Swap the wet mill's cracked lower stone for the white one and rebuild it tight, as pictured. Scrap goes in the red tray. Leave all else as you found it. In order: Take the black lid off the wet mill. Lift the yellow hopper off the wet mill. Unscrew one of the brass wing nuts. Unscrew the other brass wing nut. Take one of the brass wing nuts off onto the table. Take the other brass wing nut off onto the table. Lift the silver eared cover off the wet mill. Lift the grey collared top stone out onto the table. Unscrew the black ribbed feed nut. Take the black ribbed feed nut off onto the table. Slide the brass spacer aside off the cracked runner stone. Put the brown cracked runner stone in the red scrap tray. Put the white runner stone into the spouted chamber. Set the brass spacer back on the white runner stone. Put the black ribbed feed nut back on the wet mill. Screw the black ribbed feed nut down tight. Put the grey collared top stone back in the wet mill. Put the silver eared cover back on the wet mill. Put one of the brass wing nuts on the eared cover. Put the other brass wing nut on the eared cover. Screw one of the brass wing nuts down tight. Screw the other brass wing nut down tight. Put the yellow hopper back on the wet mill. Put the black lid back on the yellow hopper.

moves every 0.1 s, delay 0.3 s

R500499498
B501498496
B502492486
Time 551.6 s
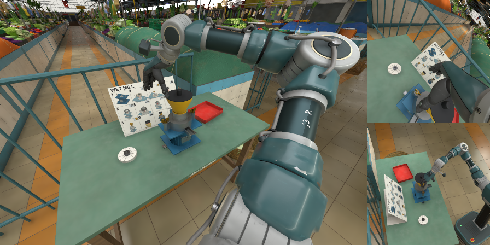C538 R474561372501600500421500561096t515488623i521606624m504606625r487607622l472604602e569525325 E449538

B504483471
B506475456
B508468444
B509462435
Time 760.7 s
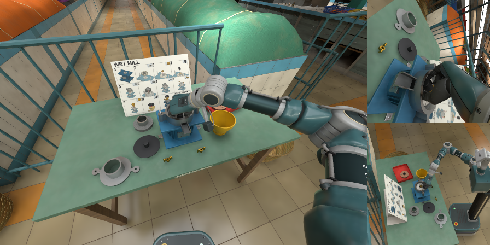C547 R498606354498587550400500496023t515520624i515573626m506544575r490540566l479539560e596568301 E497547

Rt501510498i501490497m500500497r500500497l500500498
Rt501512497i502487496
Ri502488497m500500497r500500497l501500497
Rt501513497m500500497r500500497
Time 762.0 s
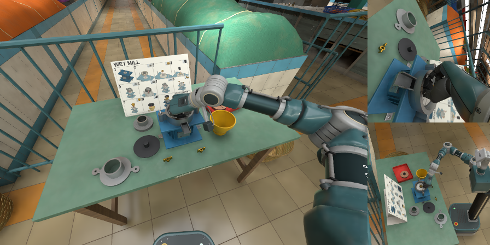C547 R498606354498587550400500496012t515527624i516565625m506544565r491541558l479539553e596568301 E497547

R499486499
R499483499r499501499l500501500
R499480499
R502485500499502501500
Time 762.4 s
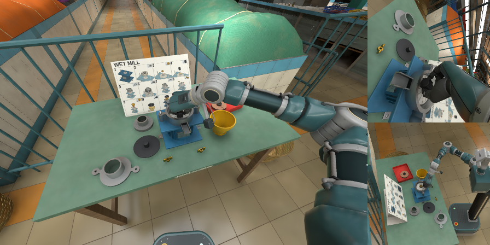C547 R498602354498587550400500496012t515527624i516565625m506545563r490541557l479540551e596565301 E497547

R506492501497504502500
R512499503494507504500
R517501505492510507500
R521501506490512508500
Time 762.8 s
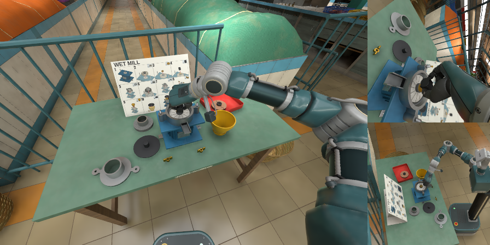C547 R499596354498588547400498500012t515527624i516565625m506545563r490542556l478541551e597563301 E497547

R524501506489512508500
R525501506489512508500
R526502506490512508500
R526502506490513509500
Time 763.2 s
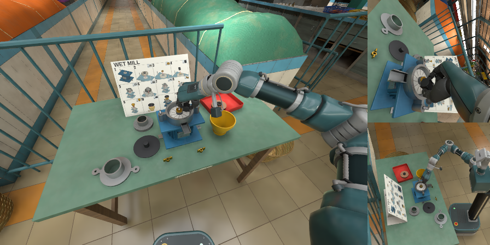C547 R507597356495593536402489515012t515527624i516565625m506545563r490542556l478541551e602565296 E497547

R527502507490513509500e514500484
R528503507489513508500
R528503507489512508500
R528504507489512508500
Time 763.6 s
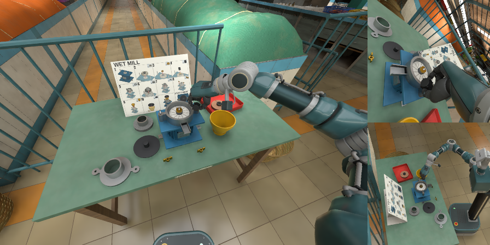C547 R518598359488597523408481535012t515527624i516565625m506545563r490542556l478541551e608566290 E497547

R528504507490512508500
R529505506490512508500
R529505507490513508500
R530507507489513508500
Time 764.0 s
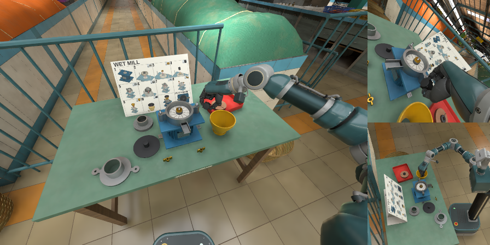C547 R531600362479597509420477555012t515527624i516565625m506545563r490542556l478541551e612567284 E497547

R529508507489512508500
R529508506489512508500
R529508506490512508500
R530510506490513508500e505500491
